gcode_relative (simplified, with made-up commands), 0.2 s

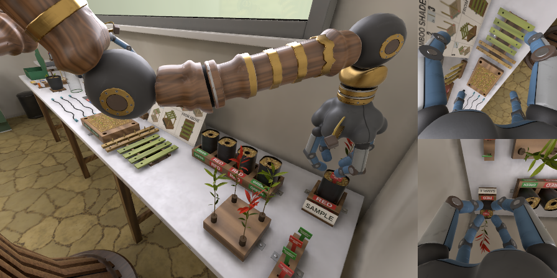R 658 -616 257, 18 -7 -98, 71 70 8, 34, tips 0 -27 177, 26 0 177, 0 27 177, -25 0 177. L 519 203 367, 32 -3 -95, -31 -95 -8, 195, tips 0 110 179, 110 0 179, 0 -110 179, -110 0 179. Base. Camera 157 -636 561, 64 56 -53, 67 -74 2

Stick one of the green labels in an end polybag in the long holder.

T1 G91 G1 X-34.6 Y-14.8 Z-23.2 A2.4 B2.8 C0.0 S39.9
